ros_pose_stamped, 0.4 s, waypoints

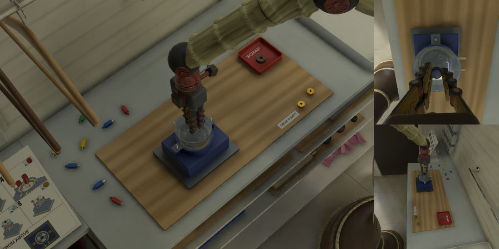R 615 361 180, -1 -1 -100, 99 -15 -1, 20. Camera -20 1000 1563, 39 -38 -84, -76 -64 -7
pose: {position: {x: 0.6150, y: 0.3612, z: 0.1797}, orientation: {x: 0.757, y: 0.653, z: -0.005, w: 0.000}}
gripper: {position: 0.0195}

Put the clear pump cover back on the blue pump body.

pose: {position: {x: 0.6146, y: 0.3613, z: 0.1794}, orientation: {x: 0.757, y: 0.653, z: -0.005, w: -0.001}}
gripper: {position: 0.0337}
